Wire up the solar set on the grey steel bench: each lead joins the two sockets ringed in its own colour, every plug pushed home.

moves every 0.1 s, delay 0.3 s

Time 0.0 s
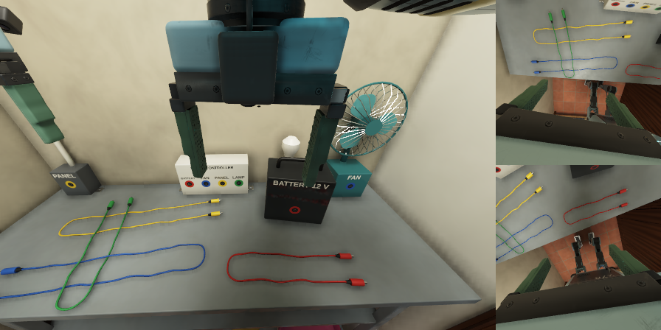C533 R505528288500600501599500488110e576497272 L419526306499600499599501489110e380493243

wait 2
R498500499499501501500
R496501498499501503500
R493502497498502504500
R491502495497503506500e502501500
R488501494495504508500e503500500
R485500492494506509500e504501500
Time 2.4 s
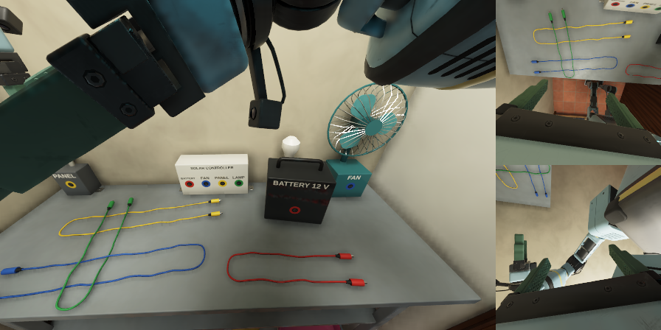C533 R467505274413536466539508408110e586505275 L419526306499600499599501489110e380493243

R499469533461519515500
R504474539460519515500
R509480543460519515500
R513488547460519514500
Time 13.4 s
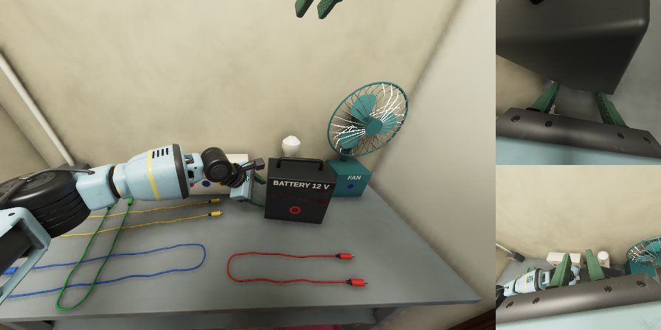C533 R526485335472551582595500532029e598505270 L515600355561574530490544411070e415554301

L527497487e514497504
L534496485499498495500
L540496483499498494500
L545496481499498493500
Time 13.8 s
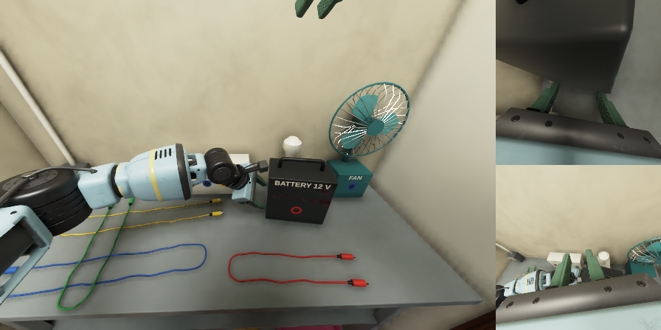C533 R526485335472551582595499532029e599505270 L516600353557576531490544411070e417553301

L504502501500500501500 B500500500
hold
hold
hold
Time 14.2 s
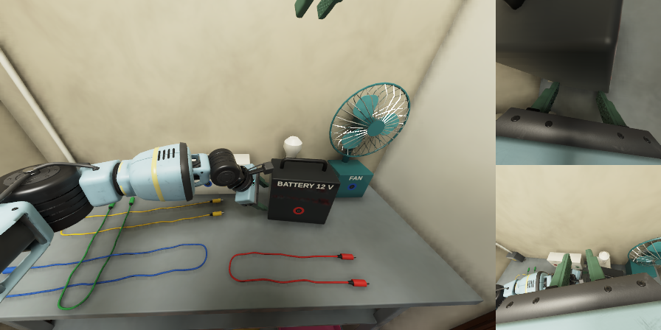C533 R526485335472551582595499532029e599505270 L517600351554577533492543410070e418550301

hold
L503500501499504493500
L502501503499507488500
L501502504500505490500
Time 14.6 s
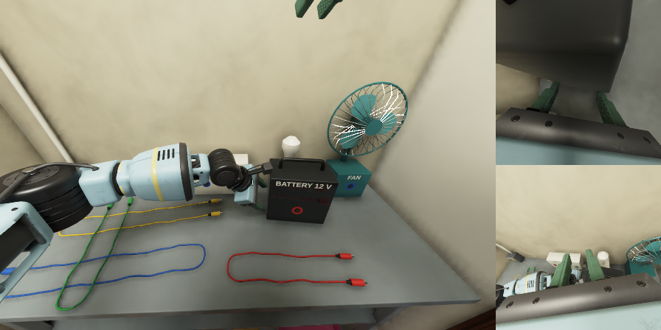C533 R526485335472551582595500532029e598505270 L516601352553578533492543410070e417551301

L502501504
L504499502
L507499500
L510497498
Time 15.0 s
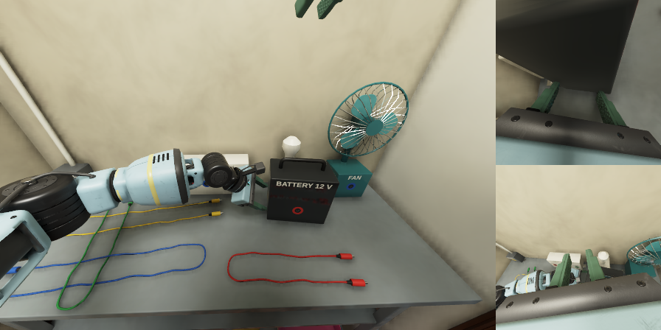C533 R526485335472551582595500532029e598505270 L516601353564571529492544410070e414556300

L513495497
L515493495
L517492494
hold
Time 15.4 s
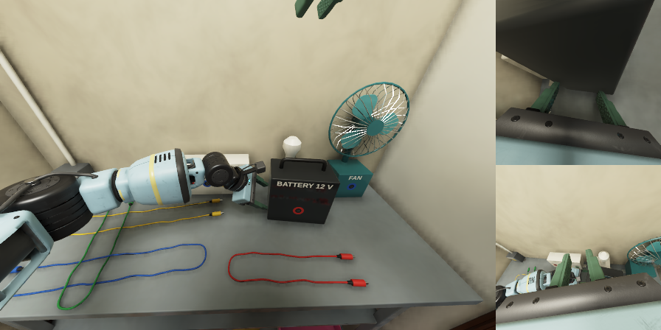C533 R526485335472551582595500532029e598505270 L517601354563572530492544411070e416555300

hold
hold
R504506500497498498508
R505512501493495496500
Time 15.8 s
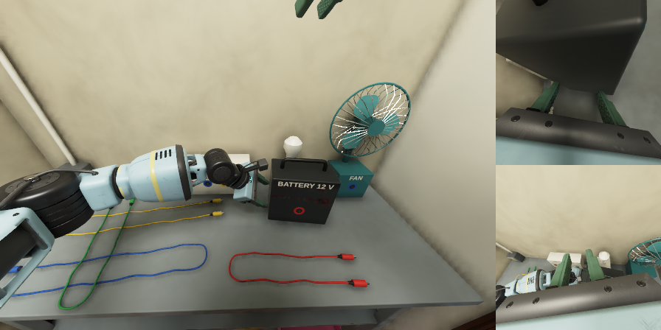C533 R526485335472551582595500532029e599505270 L518599354562572530492544411070e417554301

R506520503490492494500
R507525504488490492500
R508530504487488489500
R508532504487486488500
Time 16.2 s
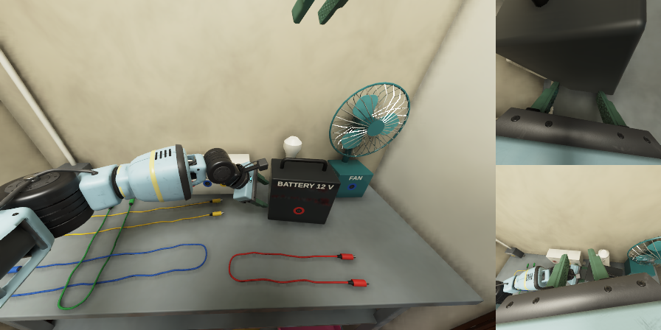C533 R526487335472556578593498535037e598505271 L517599354562573530492544411070e417554301

R508534505488486487500
R510534505488486487500
R510534505489485487500
R511534505490485487500e492507507
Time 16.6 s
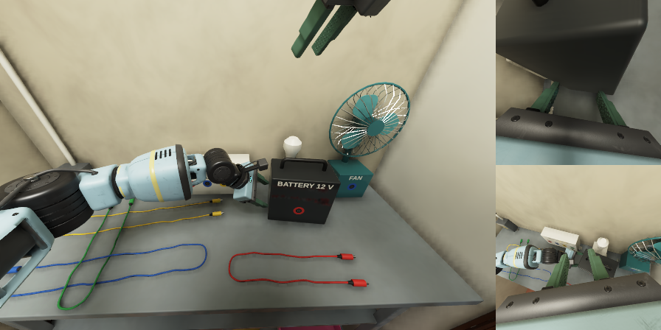C533 R528501338470575559583491554037e595510275 L517599354562573530492544410070e417554301

R511535506490485486500e489505507
R512534506491484486500
R512534507491484486500
R513534507492484486500
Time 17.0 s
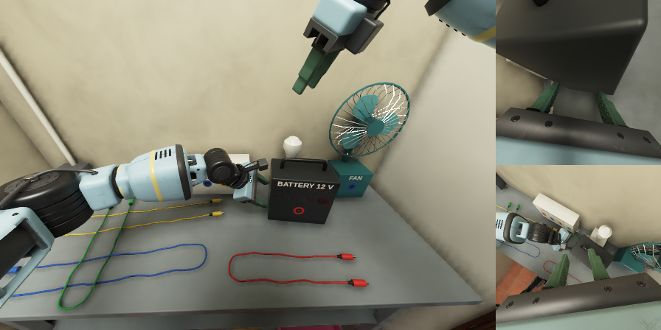C533 R531516340476589540567485573037e591513278 L517599354562573530492544410070e416554301

R513534507492484486500e488507506
R513534508492484486500e486500504
R514534509492485486500e484501505
R514533509492485486500
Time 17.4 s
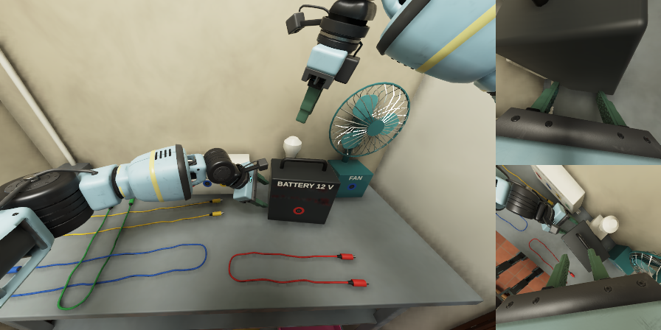C533 R534529343487596525547484587037e587516281 L517599354562573530492544410070e417554301

R514532509493486488500
R513529508495489490500
R510522507497493493500
R508516505498496496500
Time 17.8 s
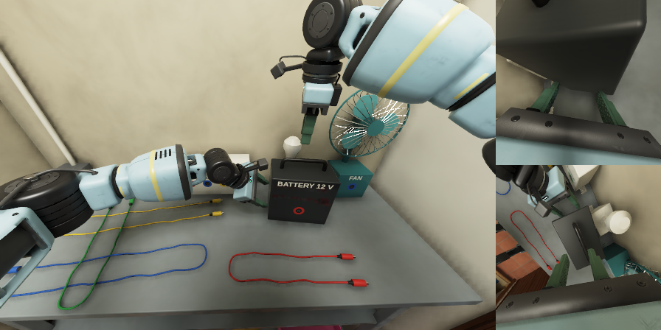C533 R539545347506599511519488597037e579519284 L517599354562573530492544411070e417554301

R505508502
R504503501
hold
R503501499500500500500
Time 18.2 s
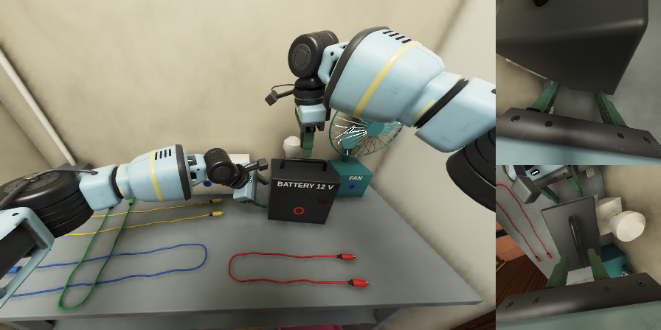C533 R542554350515599507509492599037e576523286 L517599354562573530492544410070e417554301

hold
hold
hold
R503500500
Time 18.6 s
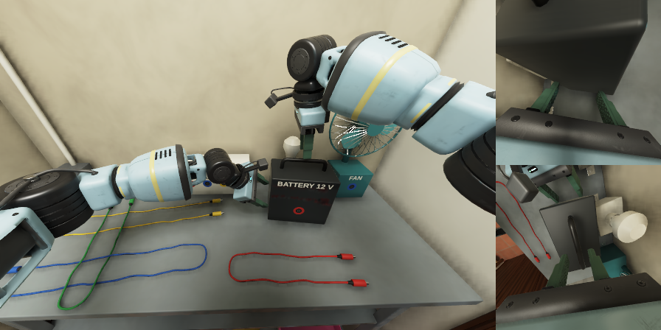C533 R542555350515599507509491599037e576523286 L517599354562573530492544410070e417554301

R503501500
R504506501
R505512501
R505518501
R505520501500499501500
R505519501
R505515501
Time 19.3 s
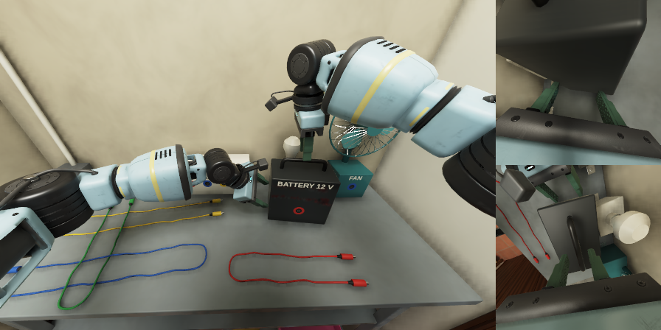C533 R542557351515599507509491599037e577524286 L517599354562573530492544411070e417554301

R504511501
R504508500
R503504500
hold
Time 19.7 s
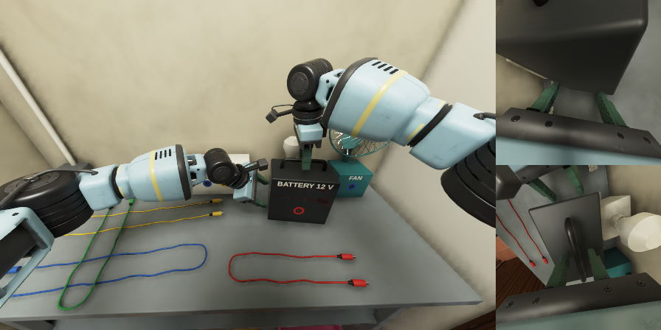C533 R543565351514599507508492599037e580529287 L517599354562573530492544410070e416554301

hold
hold
hold
hold
